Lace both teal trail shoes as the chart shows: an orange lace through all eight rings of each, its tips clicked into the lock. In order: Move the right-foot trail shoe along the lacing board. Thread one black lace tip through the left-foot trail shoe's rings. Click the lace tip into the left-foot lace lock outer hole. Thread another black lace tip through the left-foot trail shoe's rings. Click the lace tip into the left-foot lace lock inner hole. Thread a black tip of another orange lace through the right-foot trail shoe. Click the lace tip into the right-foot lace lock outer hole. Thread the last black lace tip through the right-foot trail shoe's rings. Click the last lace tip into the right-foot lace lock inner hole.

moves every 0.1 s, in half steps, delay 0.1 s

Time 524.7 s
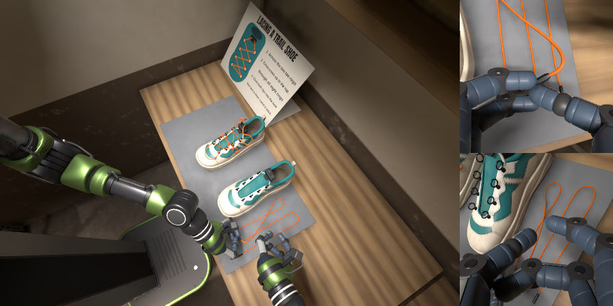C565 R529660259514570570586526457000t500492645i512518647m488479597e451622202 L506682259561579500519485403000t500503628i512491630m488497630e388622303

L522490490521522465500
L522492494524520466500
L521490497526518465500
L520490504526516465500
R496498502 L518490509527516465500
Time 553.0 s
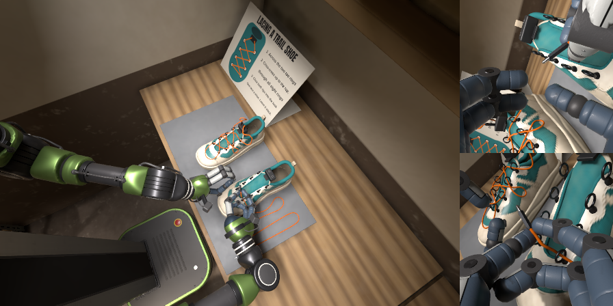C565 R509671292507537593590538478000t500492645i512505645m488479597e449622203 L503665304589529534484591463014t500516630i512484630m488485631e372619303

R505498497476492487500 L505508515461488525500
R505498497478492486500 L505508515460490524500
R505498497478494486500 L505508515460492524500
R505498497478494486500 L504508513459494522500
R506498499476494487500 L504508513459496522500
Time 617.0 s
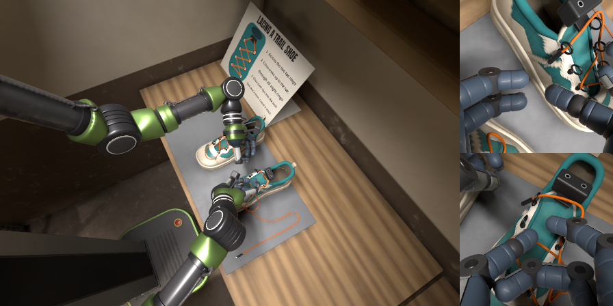C565 R515668301558562553579473445000t500493644i512517646m488479597e441622196 L517670323542579455461470413014t500516630i512485631m488485631e428615319

hold
R500500500
L503502492495498504500
L508508480485494514500
L514514469476492523500
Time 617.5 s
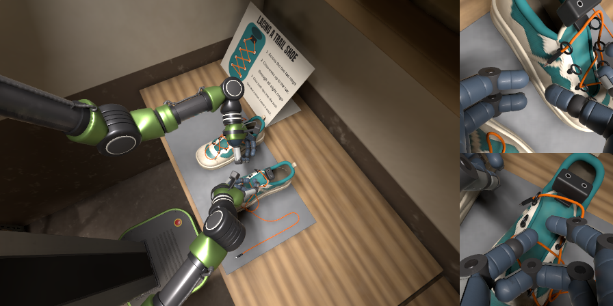C565 R515668301558562553579473445000t500493644i512517646m488479597e441622196 L517670322541579454462469413014t500516630i512485631m488485631e429614320

L517516465470490530500
L516516468474492528500
L512514474483494519500
L508514480491496509500
L504514485
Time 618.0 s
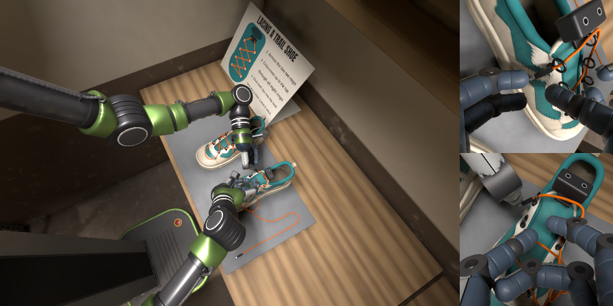C565 R515668301558562553579473445000t500493644i512517646m488479597e441622196 L521674316530576442475448418014t500516630i512485631m488485631e438610323

L503510488
L501506493500500500500
hold
hold
hold
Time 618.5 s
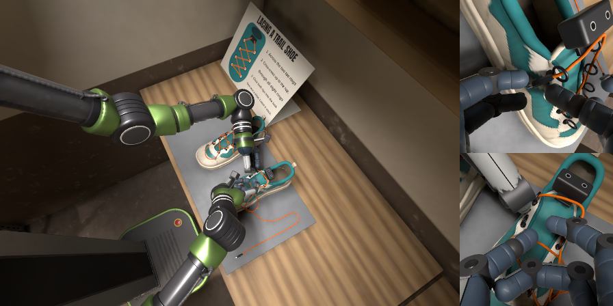C565 R515668301558562553579473445000t500493644i512517646m488479597e441622196 L521676314530576442476447419014t500516630i512485631m488485631e439609323

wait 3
L497498499
hold
hold
L497498499t500495500i500505500m500505500
hold
Lt500495500i500505500m500505500
Lt500495500i500505500m500505500
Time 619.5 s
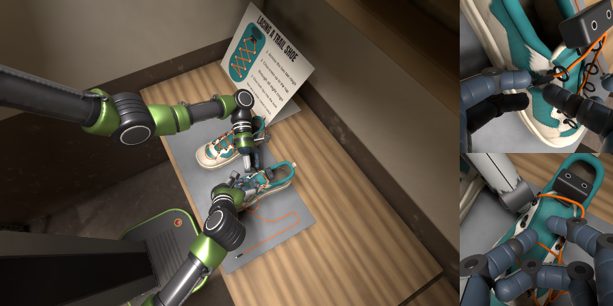C565 R515668301558562553579473445000t500493644i512517646m488479597e441622196 L521676314530576442476447419008t500513630i512488631m488488631e439609323

Lt500495500i500505500m500505500
Lt500495500i500505500m500505500
Lt500498499i500502499m500501499
Lt500497498i500503498m500502499
Lt500496496i500504497m500502498
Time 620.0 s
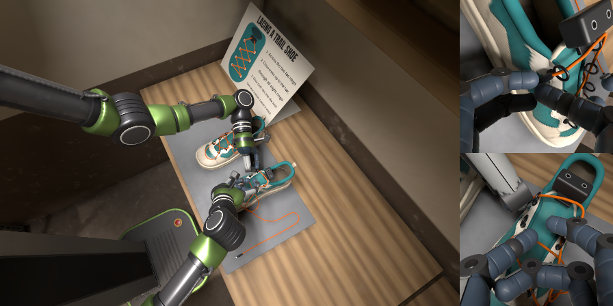C565 R515668301558562553579473445000t500493644i512517646m488479597e441622196 L521676314530576442476447419000t500507630i512493631m488494631e439609323

Lm500503498
Lt500495497i500505497
Lm500502499
hold
Lt500496498
